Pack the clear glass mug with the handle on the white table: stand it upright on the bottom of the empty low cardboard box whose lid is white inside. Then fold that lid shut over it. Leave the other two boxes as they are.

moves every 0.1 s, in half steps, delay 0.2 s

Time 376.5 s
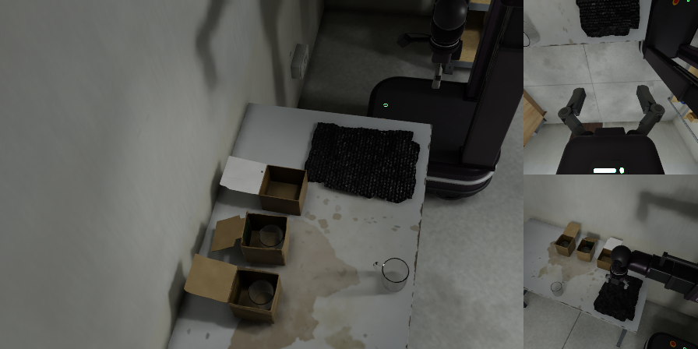C556 R573763492500600500524500597070e579715516

hold
R500502500
R500508500e500508500
R500516500e500518500
R500526500e500526500
R498534501e500534500
R498542501e500540500
R500548500e500544500
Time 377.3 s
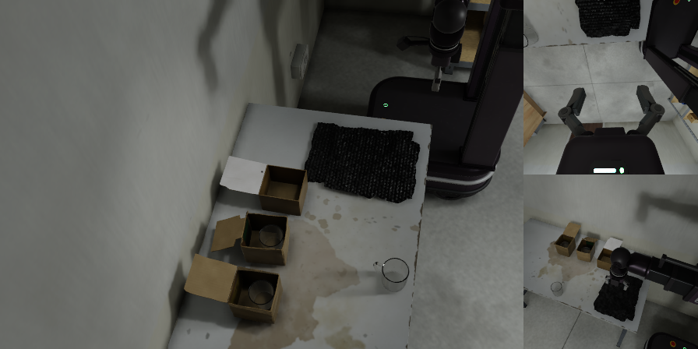C556 R573768492500600500524500597070e579720516

R500556500e500544500
R500558500e500544500
R500558500e500544500
R500556500e500544500
R500558500e500544500
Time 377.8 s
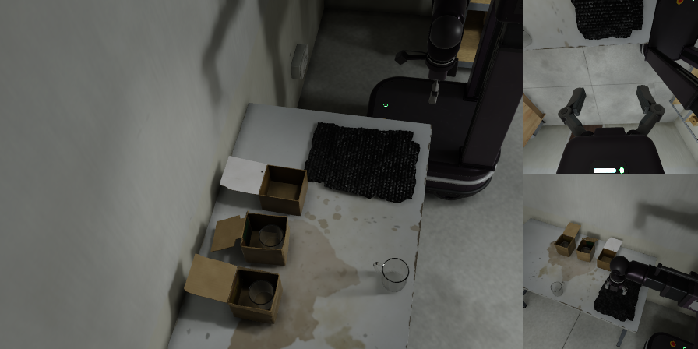C556 R573780492500600500524500597070e579732516

R497558500e500544500
R497558500e500544500
R500556500e500544500
R500556500e500544500
R500556500e500544500
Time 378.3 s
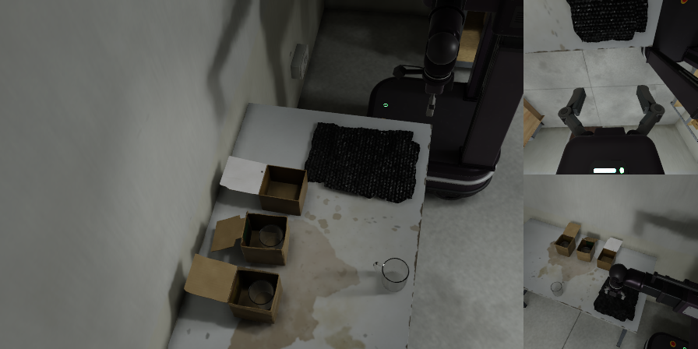C556 R573792492500600500524500597070e579745516

R500558500e500544500
R500558500e500544500
R500556500e500544500
R498556501e500544500
R498558501e500544500
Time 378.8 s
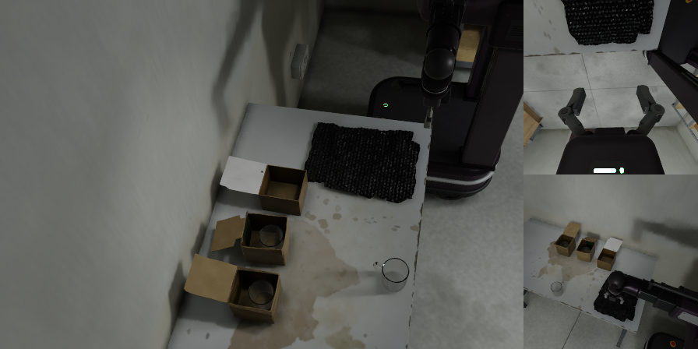C556 R573805491500600500524500597070e579757516

R500556500e500544500
R500558500e500544500
R500558500e500544500
R500558500e500544500
R500558500e500544500
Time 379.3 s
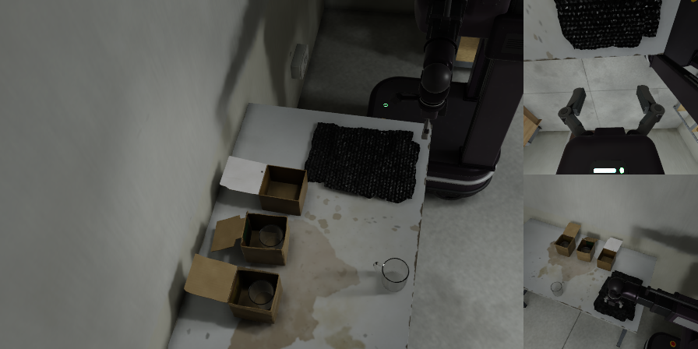C556 R573817492500600500524500597070e579770516

R500558500e500544500
R500556500e500544500
R500552500e500544500
R498544501e500544500
R498534501e500534500
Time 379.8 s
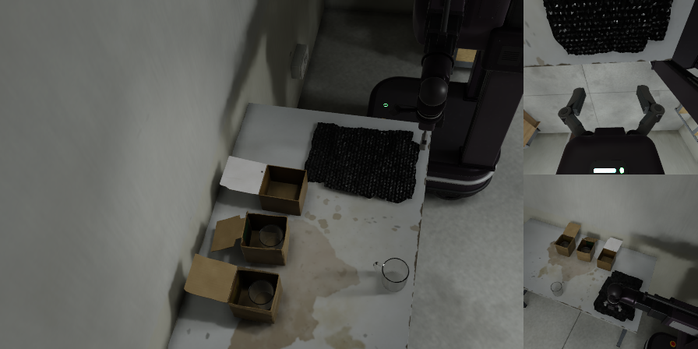C556 R573830492500600500524500597070e579782516

R500520500e500520500
hold
hold
R492500481500488500460
R482500460500474500460
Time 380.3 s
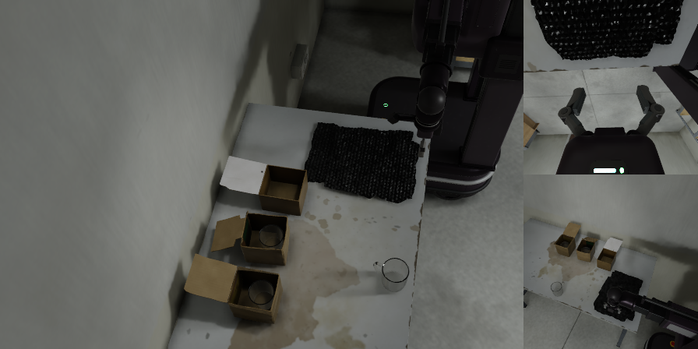C556 R573836492500600500524500597070e579787516

R471500435500460500460
R464500418500450500500
R462500409500446500500
R462500409500444500500
R464498410500444500500
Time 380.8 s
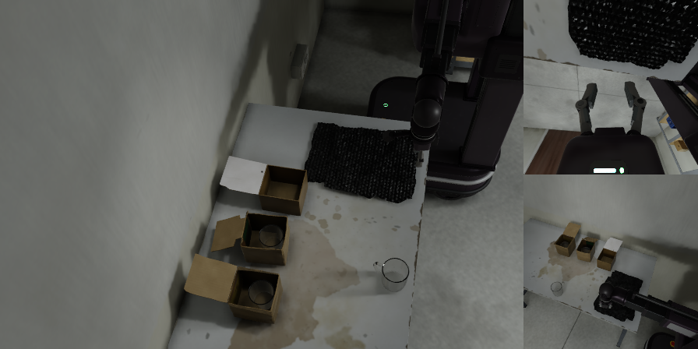C556 R566836476500600500491500600028e571788498

R462498409500444500500
R461500410500444500500
R462500412498444501500
R462500412498444501500
R462500409500444500500
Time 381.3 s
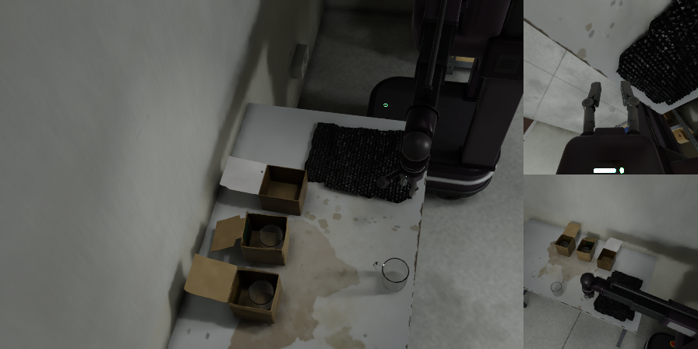C556 R556836452500600501442500582028e562787474

R462500409500444500500
R461500410500442500500
R461500410500442500500
R462500409500444500500
R464500410500444500500
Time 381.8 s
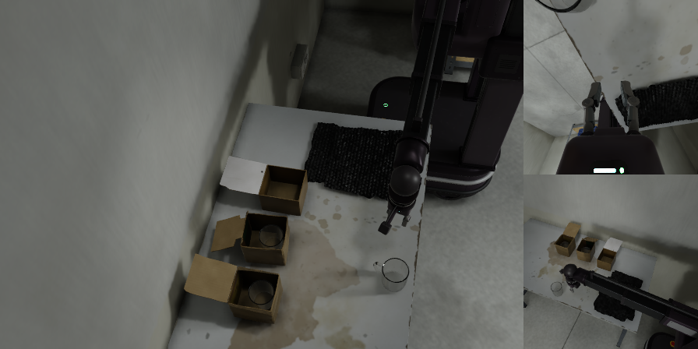C556 R546836427500600501409500541028e551787449

R463500413498446501500
R467500423497452500500
R474500438499460498500
R481500456500472500500
R487500469500482500500
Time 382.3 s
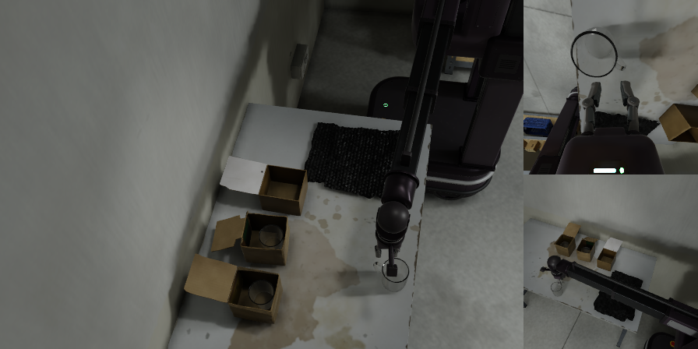C556 R536836404500600500400500493028e543787427

R493500485500490500500
hold
hold
hold
R500502500
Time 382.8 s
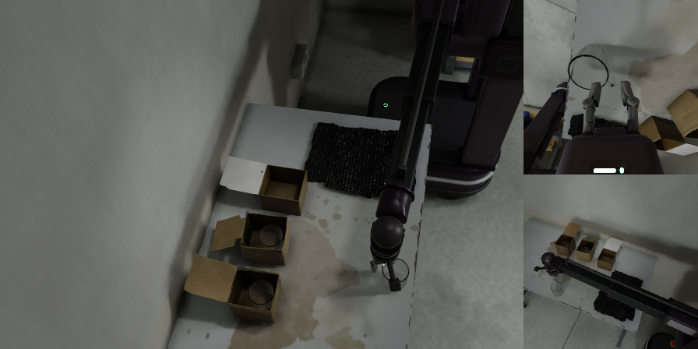C556 R534836399500600500402500481028e541787423

R500510500e501510502
R500526500e501526502
R500542500e501538502
R500550500e500544500
R500548500e500546500
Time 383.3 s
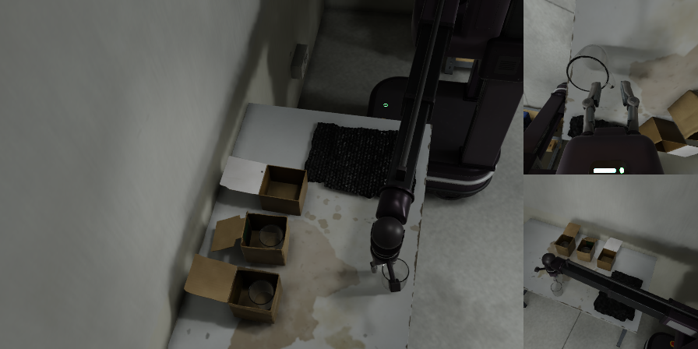C556 R534840399500600500402500481028e541792423

R500540500e500540500
R500524500e500524500
hold
hold
hold
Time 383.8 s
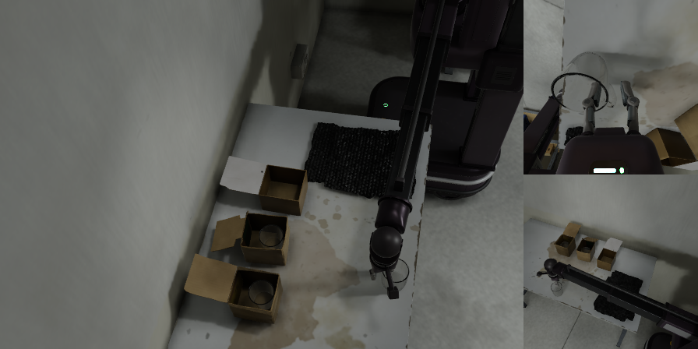C556 R534850399500600500402500481028e541801423

hold
R504500499500500500484
R507500496500500500472
R507500496
hold
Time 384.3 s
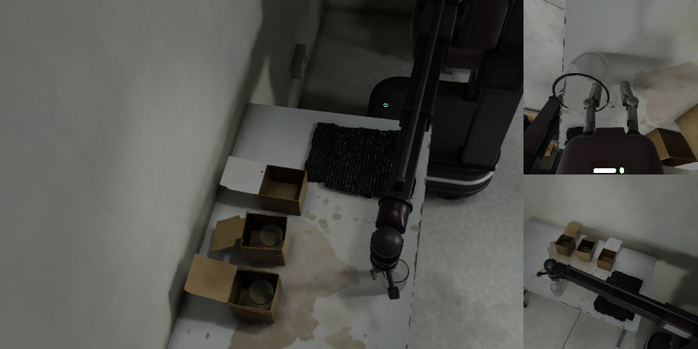C556 R535849398500600500402500481018e542801423

hold
hold
hold
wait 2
R500496500
R500486500e503486500
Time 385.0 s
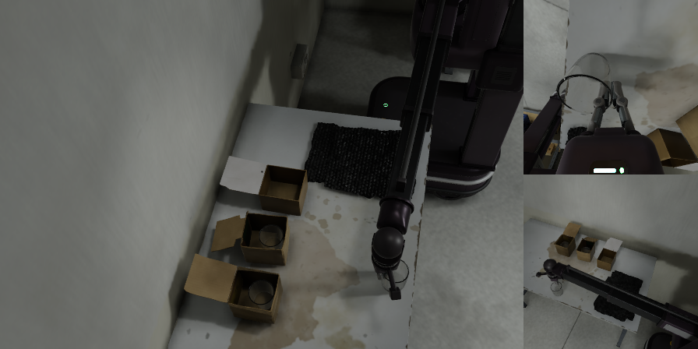C556 R535849398501600500402501481004e542801422

R500470500e501472502
R498456501e500460500
R500444500e500454500
R500440500e501456502
R500440500e501456502
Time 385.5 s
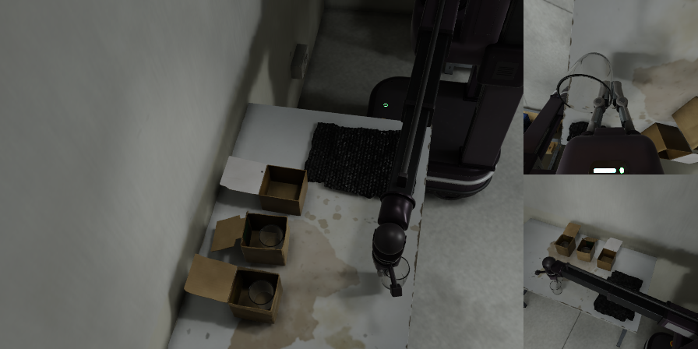C556 R535841398500600500402500481004e542793422

R498440501e501456502
R500440500e501456502
R500440500e501456502
R500442500e501456502
R498442501e501456502
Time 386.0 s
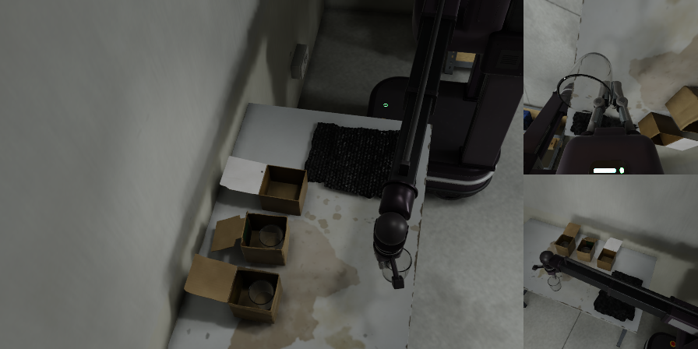C556 R535829398500600500402500481004e542780422

R501450502e501456502
R501464502e501466502
hold
hold
R496502501
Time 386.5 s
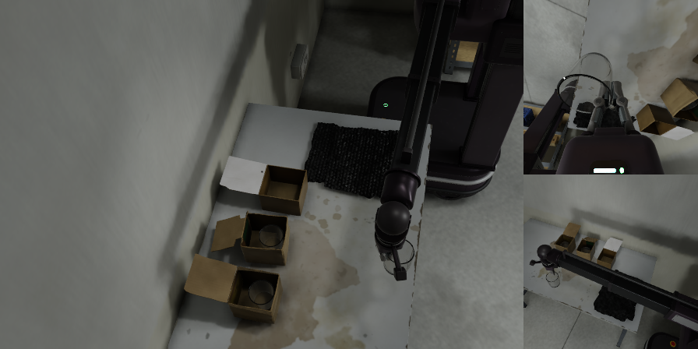C556 R536819398500600500402500481004e542770423

R488498513500502500500
R475498526500504500500
R460500542500506500500
R447500555500508500500
R438500566500510500500
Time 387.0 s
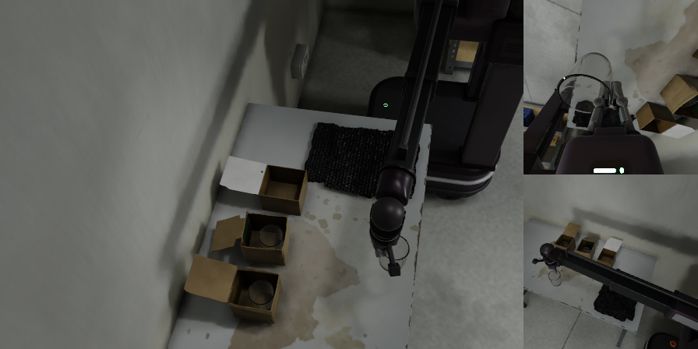C556 R530819403500600500401500484004e538771427

R433498572500510500500
R431498574500510500500
R430500572500510500500
R429500573500512500500
R429500573500512500500
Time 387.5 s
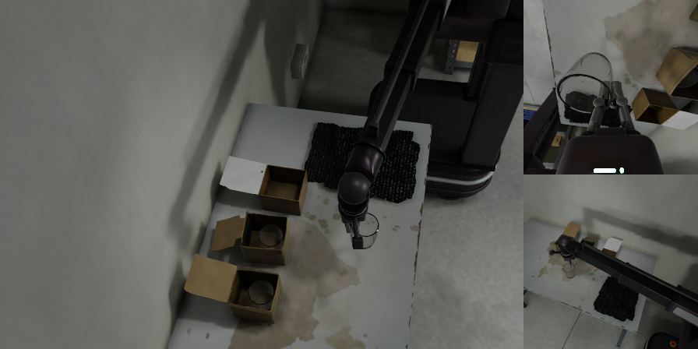C556 R512819422500600500400500493004e522771446

R431498574500510500500
R431498574500510500500
R430498572500512500500
R429500573502512499500
R430500575502510499500
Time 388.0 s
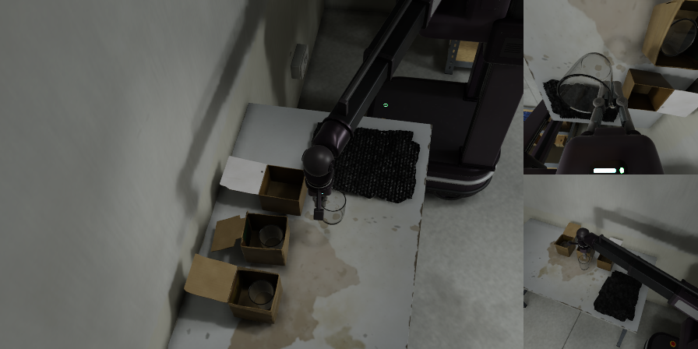C556 R493819442500600499400500504004e506770464

R431500574501510502500
R430500572501510502500
R432500571500510500500
R439500564500510500500
R452500551500508500500
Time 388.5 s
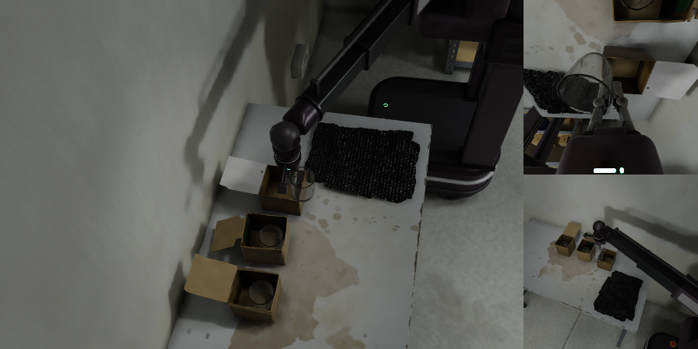C556 R474819462500600500401500513004e489770482

R464500535500506500500
R477500525
R488500513
hold
hold
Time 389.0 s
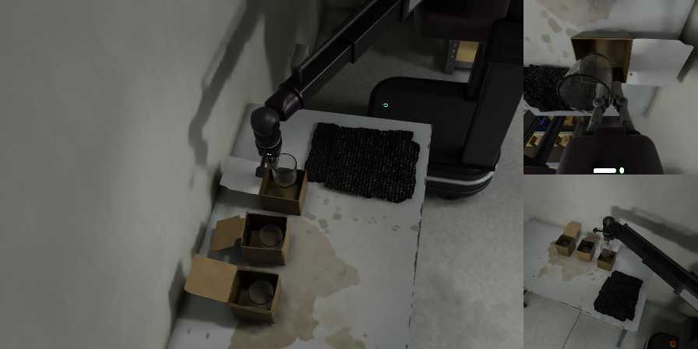C556 R465819471500600500402500518004e482770490

hold
R500504500
R500514500e500516500
R500528500e500530500
R500542500e500538500
R500554500e500544500
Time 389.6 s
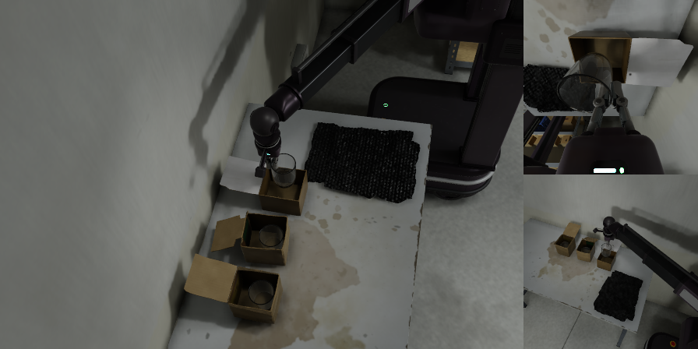C556 R465821471500600500402500518004e482774490

R500556500e500544500
R501556502e500544500
R501554502e500544500
R500554500e500544500
R500556500e499544498
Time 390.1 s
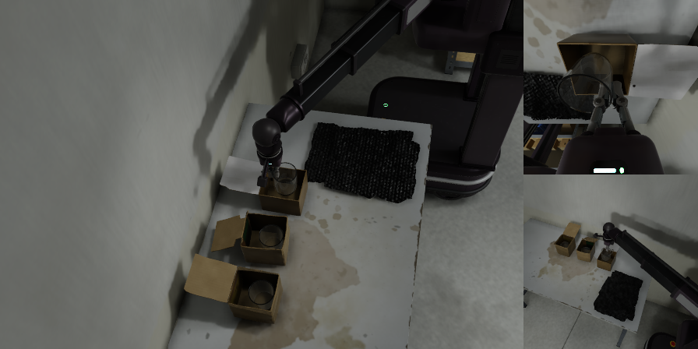C556 R465834471500600500402500518004e482786490

R500556500e500544500
R500552500e500544500
R500542500e500544500
R500528500e500528500
hold
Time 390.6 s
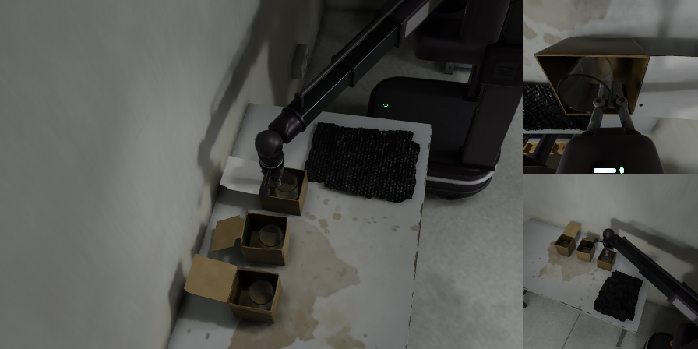C556 R465846471500600500402500518004e482798490

hold
hold
hold
R498500501500500503510
hold
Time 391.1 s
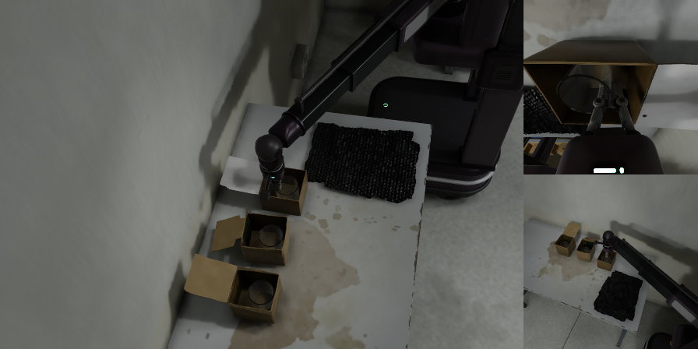C556 R465848471501600500402501518004e481800490

R500500500
hold
hold
hold
R500496500
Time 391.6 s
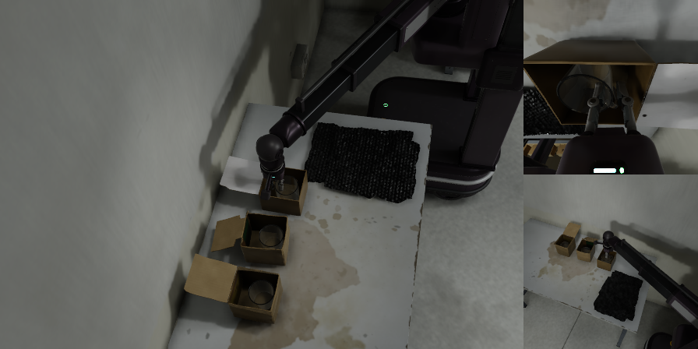C556 R465848471500600500402500518016e482800490

R500484500e499484498
R500468500e497468500
R500454500e497458500
R500454500e497454500
R498462501e497462500
R498478501e497480500
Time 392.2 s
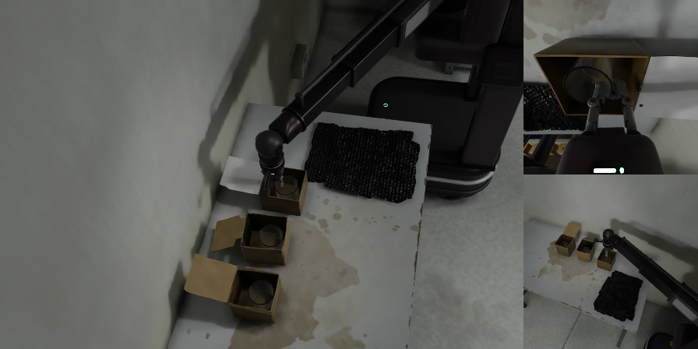C556 R465841471500600500402500518016e482791490

R500494500
hold
hold
hold
R492500509491502502484
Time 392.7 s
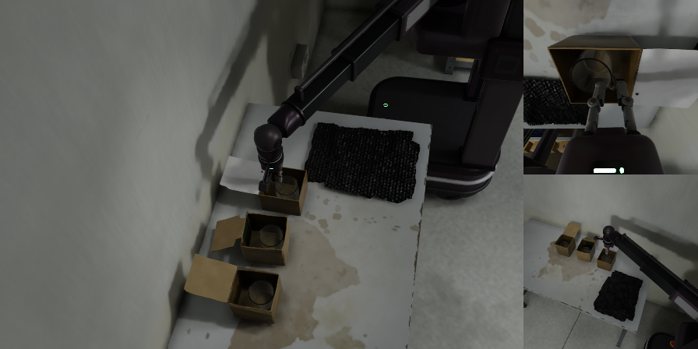C556 R465837471499600500402500518016e482789490

R484500521481502503500
R477496535471504506500
R471490540462504508500
R468482546458504509500
R466476547459504511500
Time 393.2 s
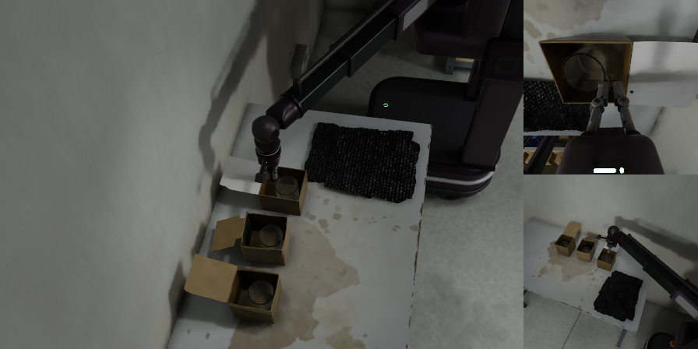C556 R461837476496599484402499520000e480789505

R468472546459504511500
R468468546458504509500
R468464546458506509500
R468460546459506511500
R472460542464504510500
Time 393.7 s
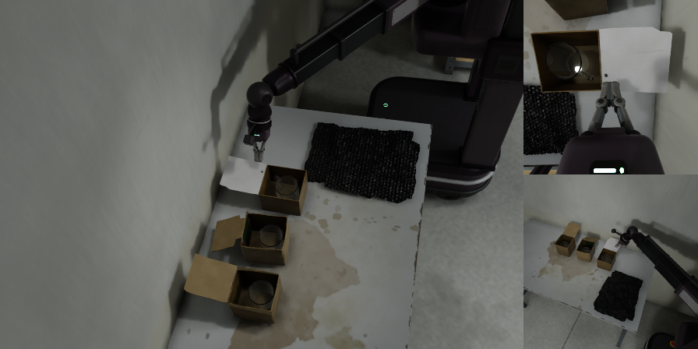C556 R452830488487584448403500524000e478789532

R477464532471502506500
R484474521478502505500
R487480516485502504500
hold
hold
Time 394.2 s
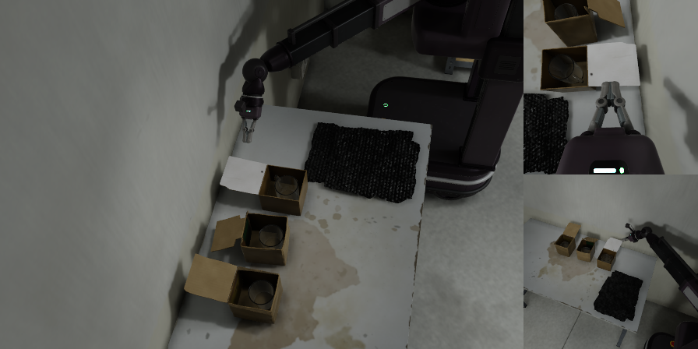C556 R446821497480566428404500527000e477789547

R500498500
hold
hold
hold
R500504500
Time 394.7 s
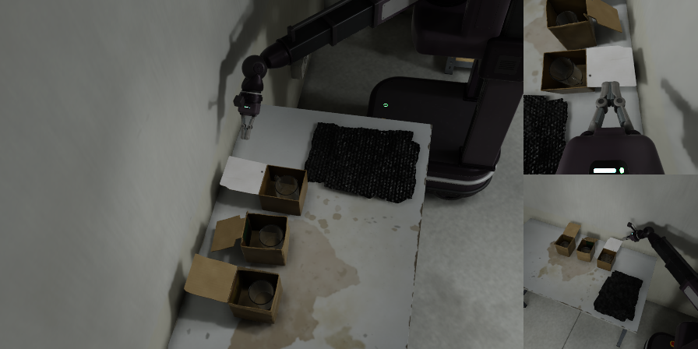C556 R446820498479565427404500528000e477788548

R500514500e501516502
R500528500e501530502
R500542500e500538500
R500552500e500544497
R500556500e499546496
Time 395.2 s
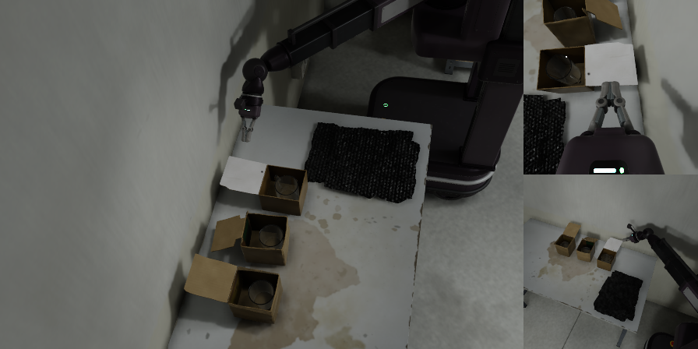C556 R446825498479565427404500528000e477794548

R500554500e500544497
R500552500e499544498
R500552500496500501500e500544500
R500550500e500544500
R500550500e500544500
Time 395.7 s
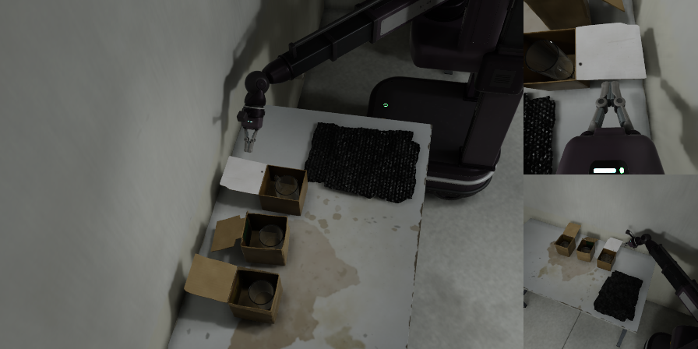C556 R446840498479566428404500528000e477807547

R500550500e500544500
R500548500e500544500
R498538501e501544504
R498524501e501528504
R500508500
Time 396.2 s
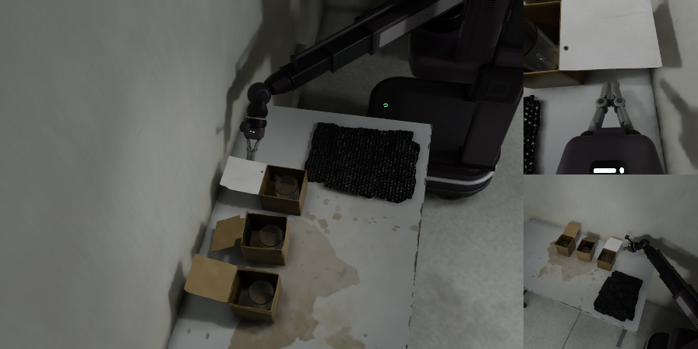C556 R446850498479565427404500528000e477819548

hold
hold
hold
R496500483
R492498465498500501500
R487490453493500504500
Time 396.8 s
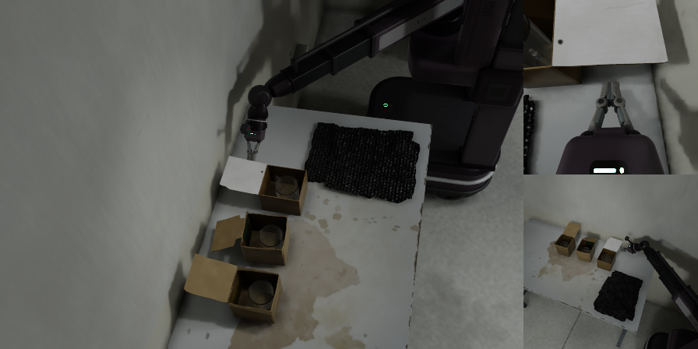C556 R446851498479564426404500528000e477820547

R487478453485500504500
R491464471477500507500
R496452493468500509500
R504444502464500510500
R510444499464500510500
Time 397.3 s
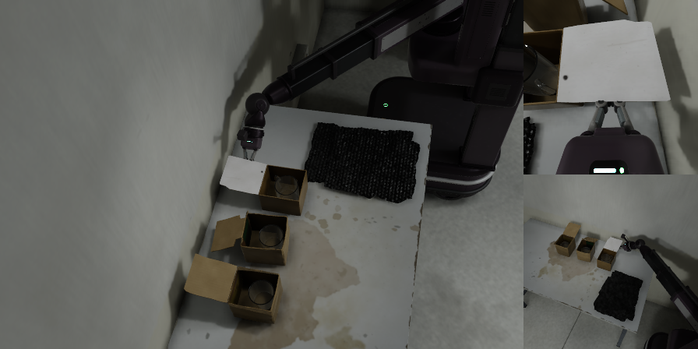C556 R443846488477553419404500528000e475820543

R527444495465500511500
R543448492468500509500
R556458486475500508500
R562472484483500504500
R568486484491500502500
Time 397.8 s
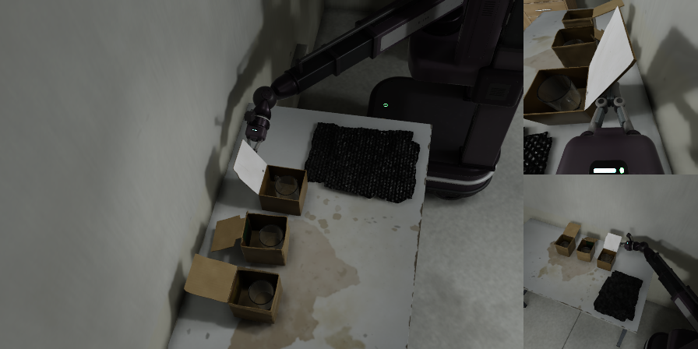C556 R450832487473525407404500528000e485820547

R570500483498500501500
R565514484507500499500
R561526485515500496500
R549530487519500494500
R535532492519500494500
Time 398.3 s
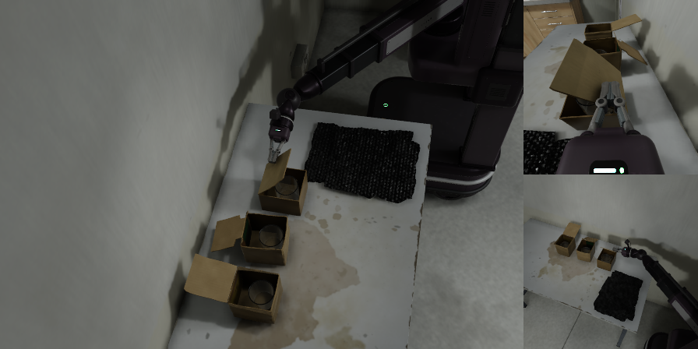C556 R468832482473523407404500528000e502820544

R519528494518498493500
R509522498515498496500
R503516500510500497500
R502510499507500499500
R500506500504500499500
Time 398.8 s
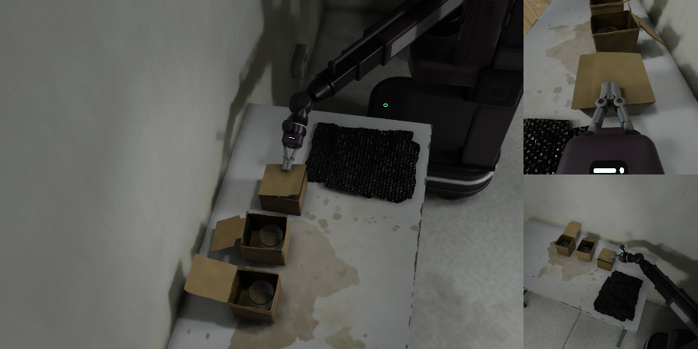C556 R474839480475538411404500527000e506820541

R500504500504500499500
R500504500
R500502500502500499500
hold
hold
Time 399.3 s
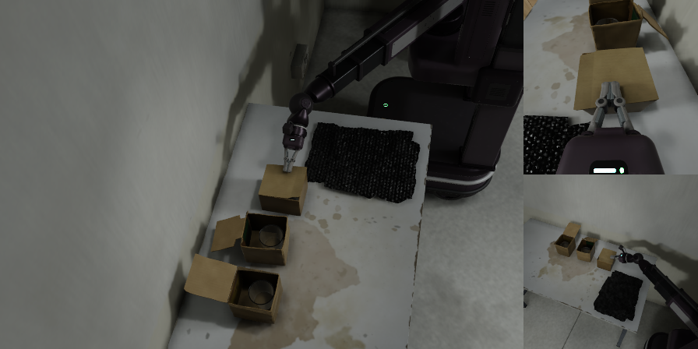C556 R475840480475541412404500528000e506820540

R500500500
R500502500503500500500
hold
hold
R500490503494498502500
R501478510487498503540
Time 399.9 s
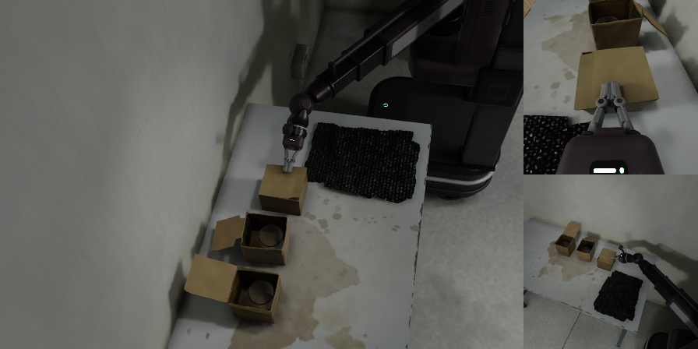C556 R475840480475542413404500528000e506820540

R505462527478498505540
R512454548472500508540
R517458567477500507540
R521468577483500504540
R517480572488500502540
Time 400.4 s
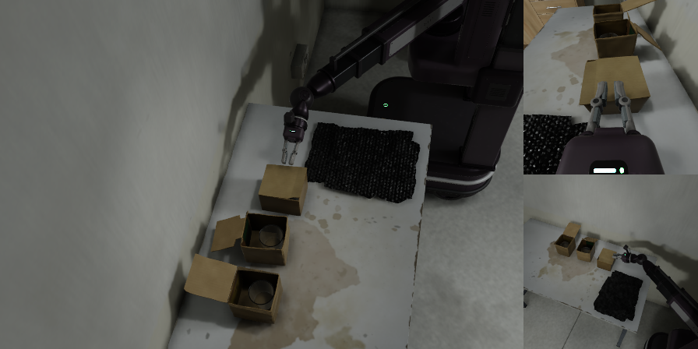C556 R476833488474526407404500527022e509820552

R513488559494500502528
R511494543
R507498530
R504498515
hold
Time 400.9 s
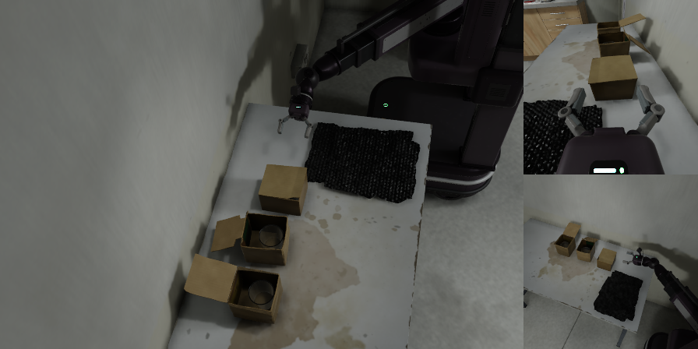C556 R480829504474518405404500527070e514820566

hold
hold
hold
hold
hold
